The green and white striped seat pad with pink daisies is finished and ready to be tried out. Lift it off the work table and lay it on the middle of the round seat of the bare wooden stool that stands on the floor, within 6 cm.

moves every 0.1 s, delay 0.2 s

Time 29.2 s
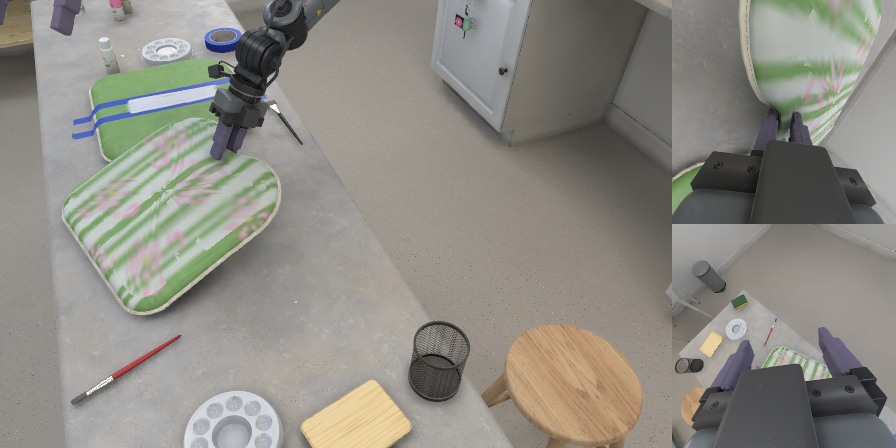C544 R400582426478571433405500531094e373584534 L442672478456584467433446450020e531589546

L498499499
hold
hold
L500500500
hold
L500492500498500503500
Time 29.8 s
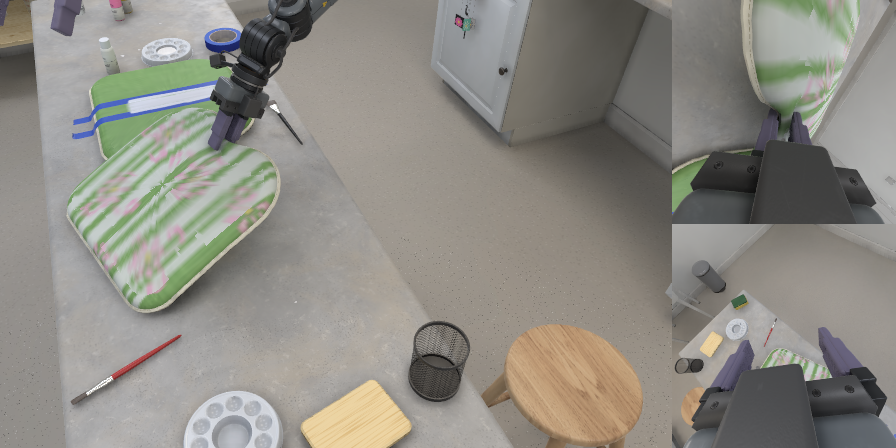C544 R399582426478571433405500531094e373584534 L441670477455583466434444450020e532589547

L499472499493500509500
L501459493490499512500
L507461479490495511500
L513468465492490510500
L520474458494487508500
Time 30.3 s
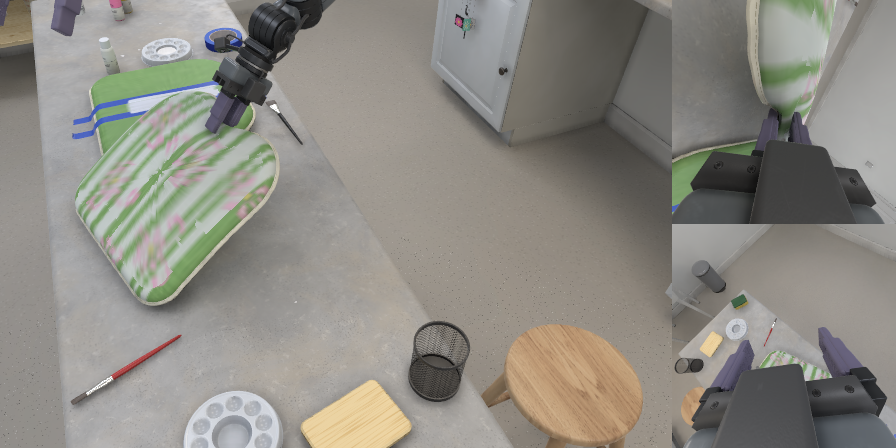C544 R400583426478571433405500531094e373584534 L443656473446571456444430455020e538586551

L526478456494486505500
L529480457494486504500e504501496
L532480459494486504500
L535481461494486504500
L537483463495486504500
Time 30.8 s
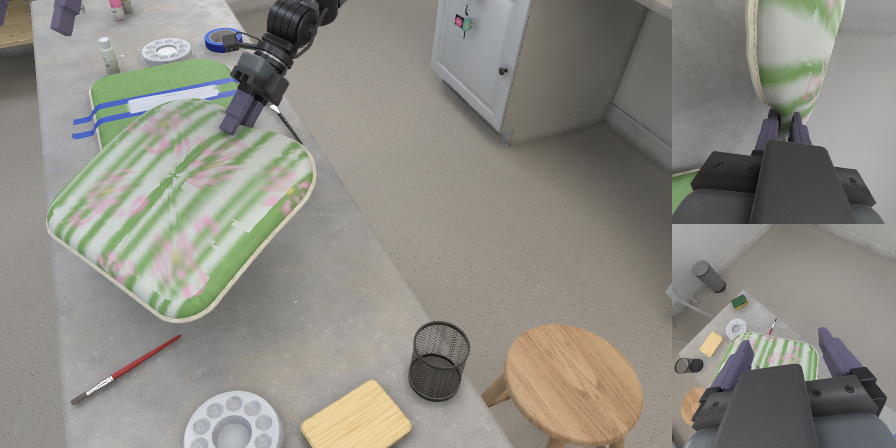C544 R399582426478571433405500531094e373584534 L457643450453561436464420451020e540586550

L539483465494486503500
L542484467494486502500
L544486470495486502500
L546488473495486502500e504500499
L548489476494485501500e504500499
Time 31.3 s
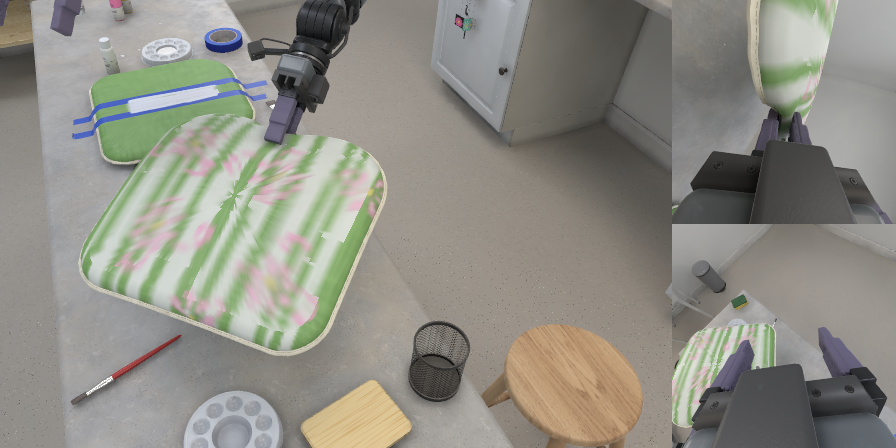C544 R399582426478571433405500531094e373584534 L479635430470552420481415451020e541586549

L551489479494485501500
L552490481495486501500
L552491484495486500500
L553492488495485500500
L554493492496485500500
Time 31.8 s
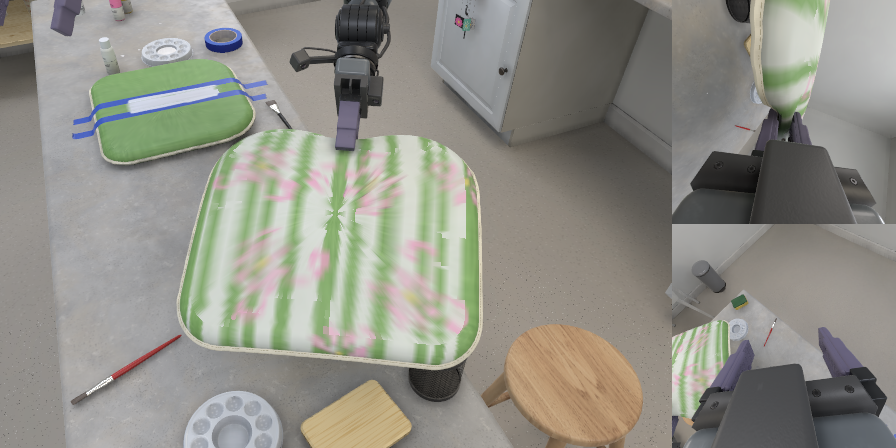C544 R399582426478571433405500531094e373584534 L507629418492545411496411455019e543586549

L555494496496486500500
L555495499496486500500e504497503
L555496502497486499500e504497503
L555496505497486499500e501498504
L554496509497485499500e500498505
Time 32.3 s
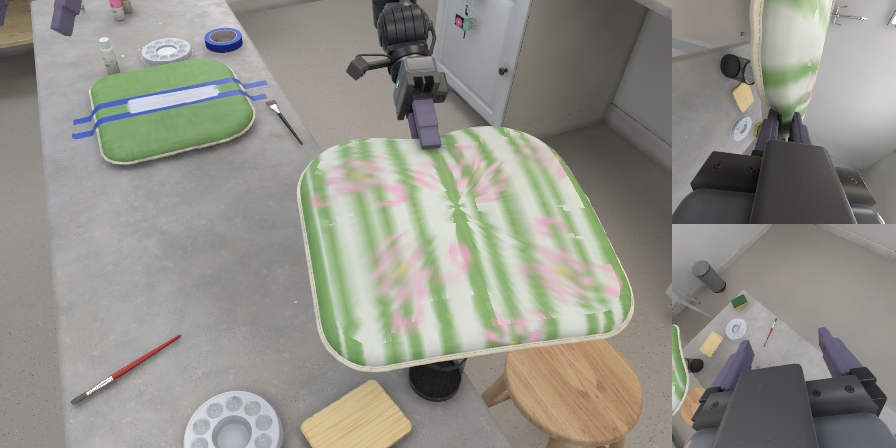C544 R399582426478571433405500531094e373584534 L538626416517540410507408461019e545584551

L554497512497485499500
L553497515497486499500
L552498518498486499500
L550498522498486499500
L549498525498486499500
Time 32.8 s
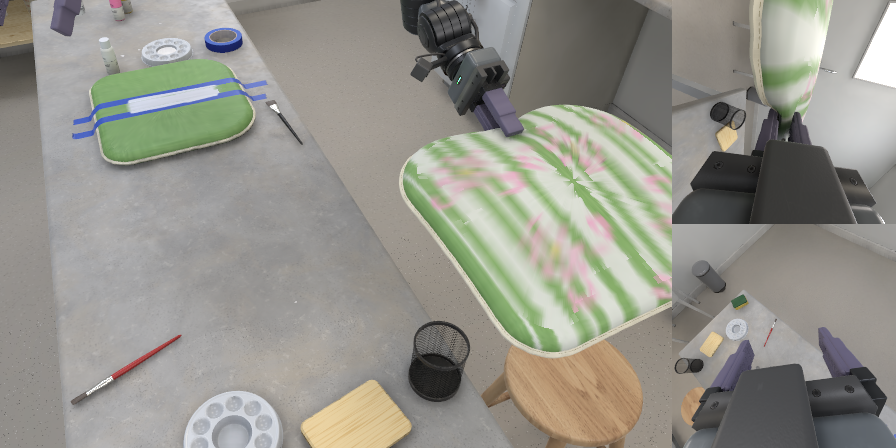C544 R399582426478571433405500531094e373584534 L568625423541536417517407468019e545583555

L548499528499486499500e499495508
L546499531499486499500e499495508
L544499533499486498500e496495509
L535499529499488499500e496496507
L518499516
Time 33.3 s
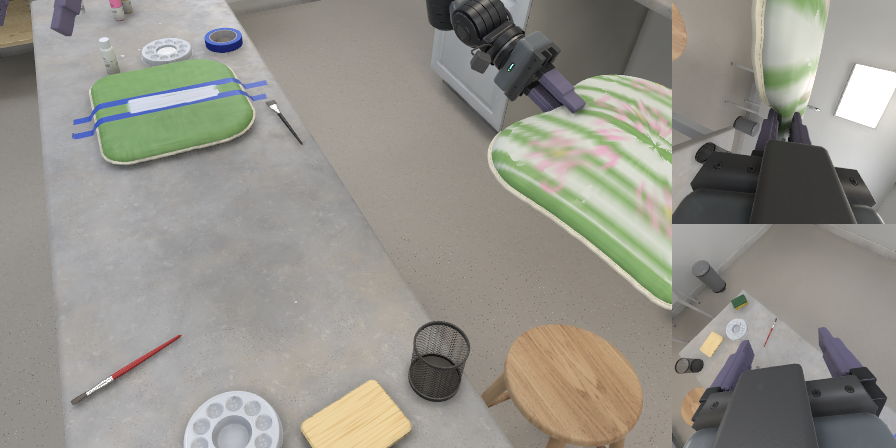C544 R399582426478571433405500531094e373584534 L594624439562535430523406474019e544580560

L505499504499498499500
hold
hold
hold
hold
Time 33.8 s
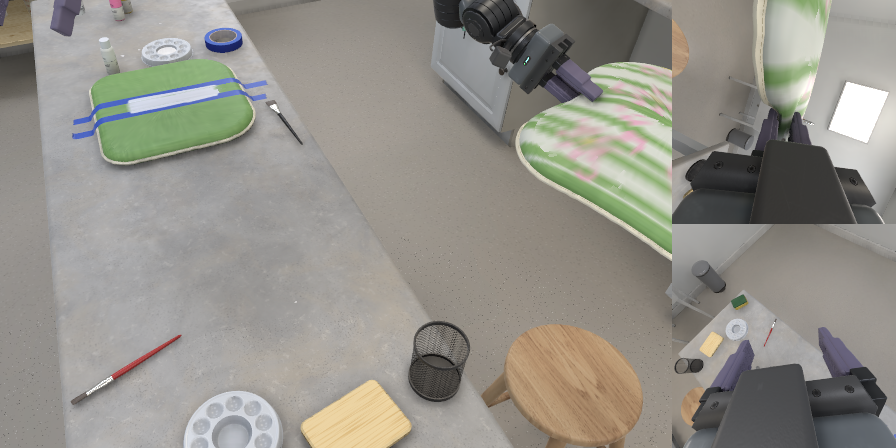C544 R399582426478571433405500531094e373584534 L599624443567535434525406476019e544579561

hold
hold
hold
hold
hold
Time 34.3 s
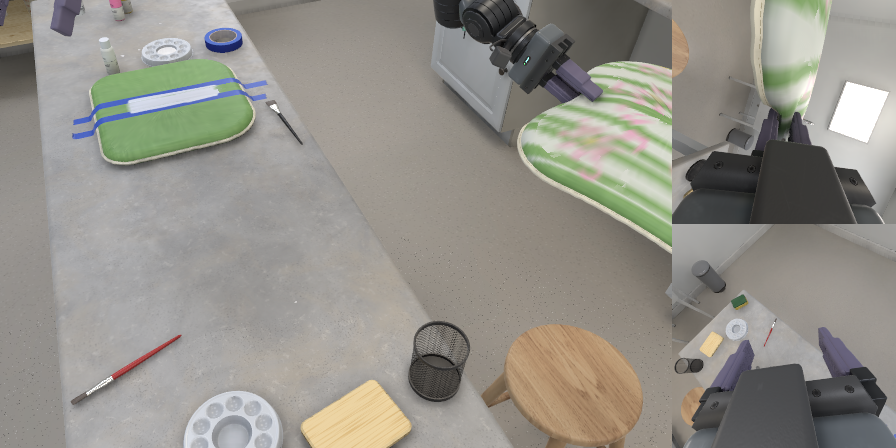C544 R399582426478571433405500531094e373584534 L599624443567535434525406476019e544579561

hold
hold
hold
hold
hold
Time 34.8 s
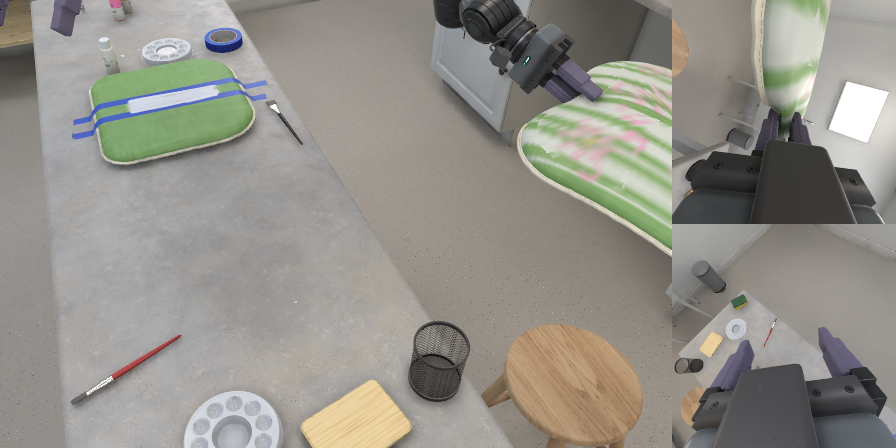C544 R399582426478571433405500531094e373584534 L599624443567535434525406476019e544579561

hold
hold
hold
hold
R500501500 L500501500
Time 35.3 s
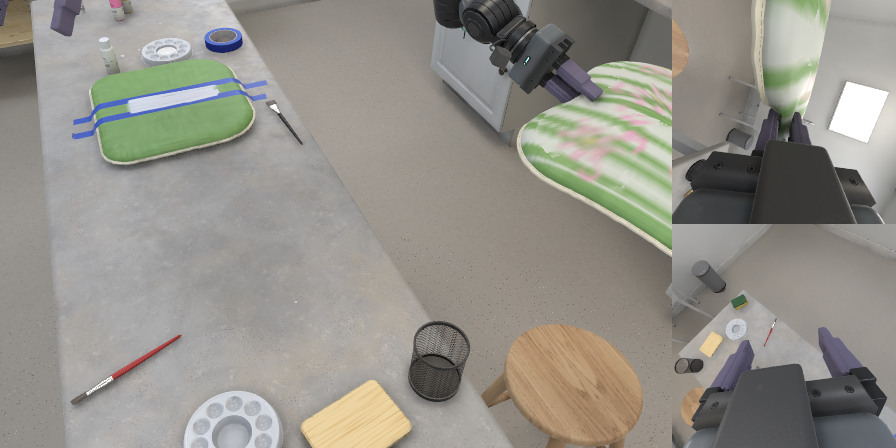C544 R399582426478571433405500531094e373584534 L599624443567535434525406476019e544579561

R500505500e499505499 L500504500e500506500
R500510500e500510499 L500509499499500499500e500511500
R500513500e500514499 L500512499e500514500
R500516500e500517500 L500516500e499517500
R500521500e500520500 L500520500e499520500
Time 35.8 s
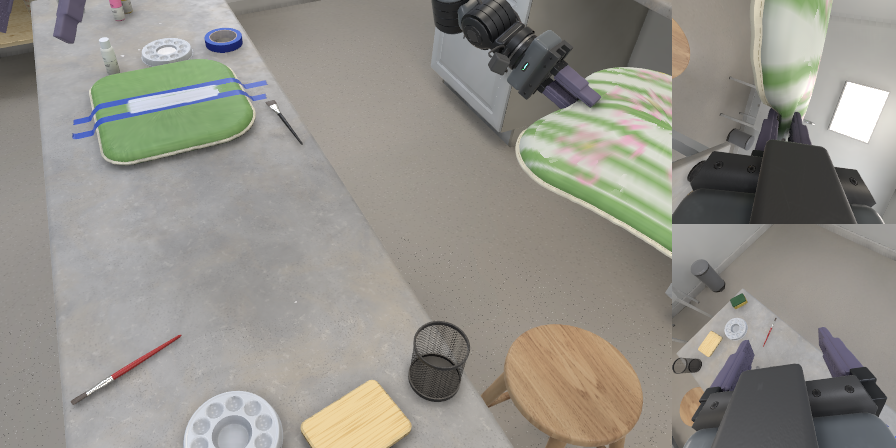C544 R399586426478571433405500531094e373588534 L599628443567534434524406476019e544583561

R500525500e499520501 L500524500e499522499
R500525500e498520501 L500524500e499521499
R500523500e499520501 L500522500e499521499
R501521500e500520500 L501520500e499520500
R501519500e500520500 L501519500e499520500
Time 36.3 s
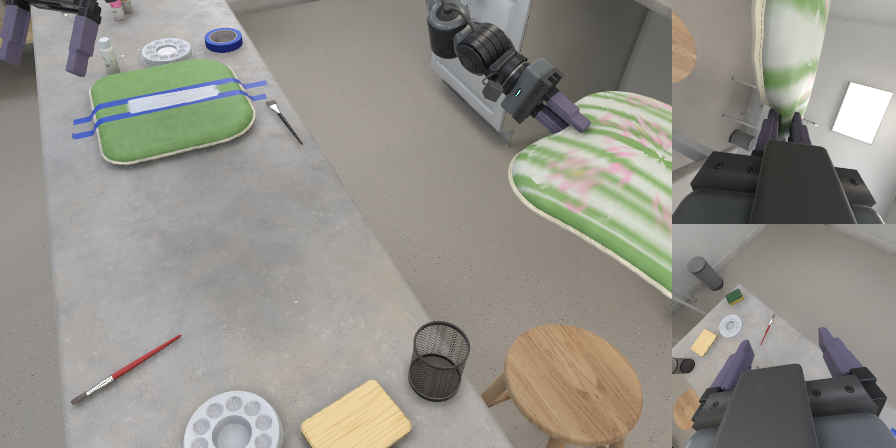C544 R399600426478571433405500532094e372599535 L599641443567534434524406476019e544595560

R500518500e501520499 L500518500e500520501
R500519500e501521499 L500519500e500520500
R501521500e500520500 L500520500e499520500
R500520500e500520500 L500519500e499520500
R500520500e500520500 L500519500e499520500
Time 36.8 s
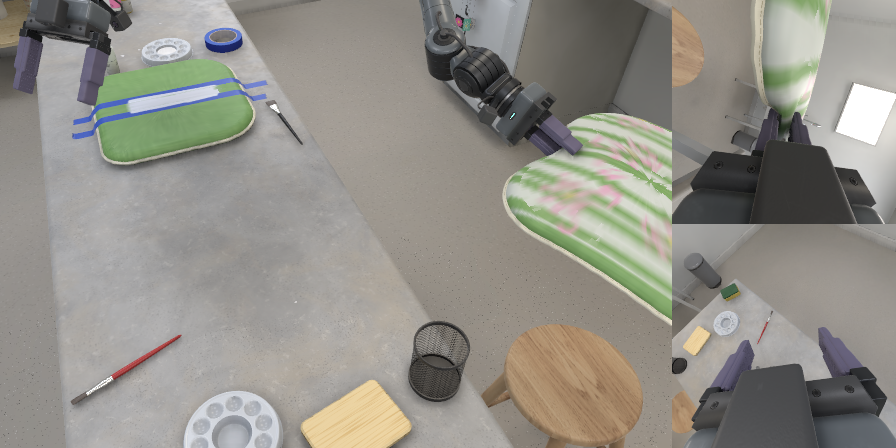C544 R400611426478571433405500531094e372610535 L599653443567534434524406476019e544606561

R500520500e500520500 L501519500e500520500
R500521500e500520500 L501520500e500520500
R500519499e500520499 L500519500e499520500
R500518500e501520499 L500517500e499520500
R500519500e501520500 L500518499e500520500
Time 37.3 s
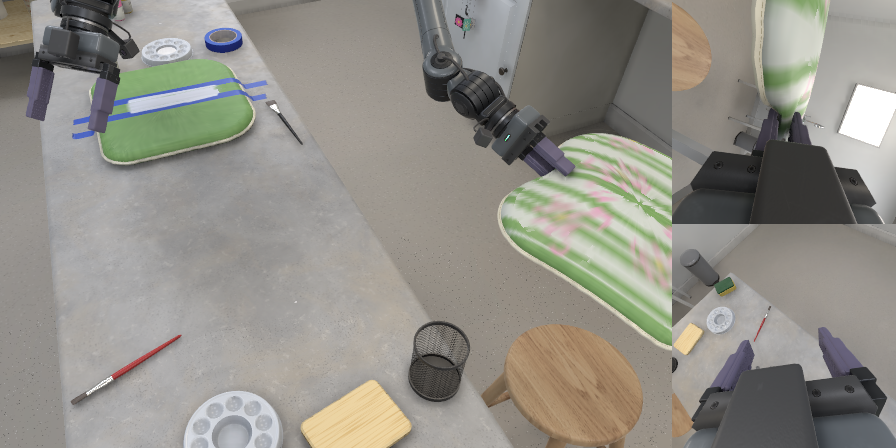C544 R399622426478571433405500531094e372621535 L599664443567534434524406476019e543617561

R501521500e500520500 L500520500e500520500
R501521500e500520500 L500520500e499520500
R500520500e500520500 L500520500e499520500
R499519500e500520500 L500519500e499520500
R500518500e500520499 L501518500e500520500
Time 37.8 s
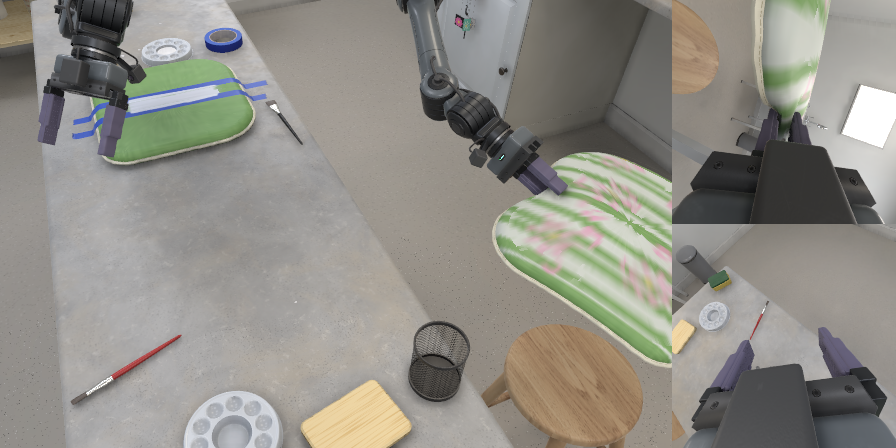C544 R399633426478571433405500532094e372633535 L599675443567534434524406476019e543629561

R501520500e500520499 L501519500e500520500
R501520500e500520500 L500519499e500520500
R500520500e500520500 L500519499e499520500
R499520500e500520500 L500519500e499520500
R500518500e501520499 L500517500e500519501
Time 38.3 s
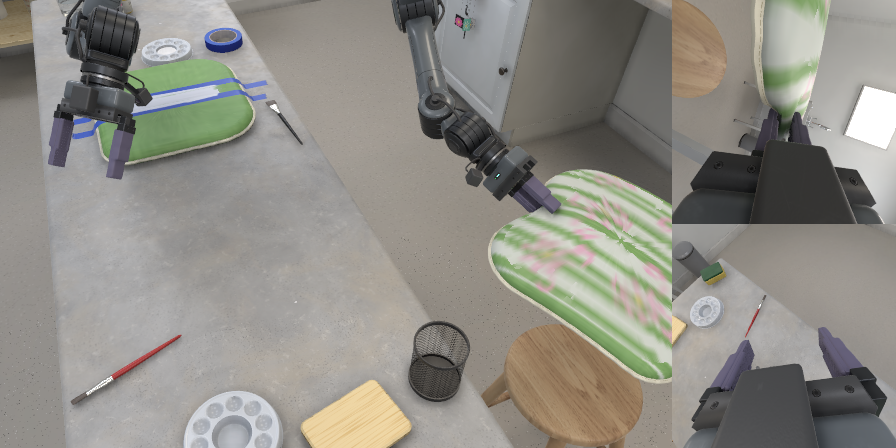C544 R399644426478571433405500531094e372644535 L599686443567534434524406476019e544640560

R501514500e503520498 L500513500e500518502
R500510499e502516498 L501509500e500514502
R500505499e501508499 L501504500e500507501
L500501499e499502500
hold
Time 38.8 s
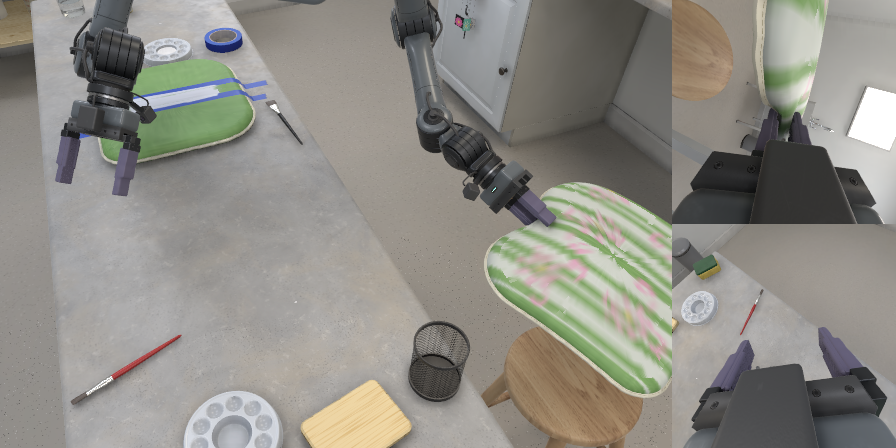C544 R399651426478571433405500531094e373653534 L599693443567534434524406476019e544648561

hold
hold
L501503499
L505520495
L510537490
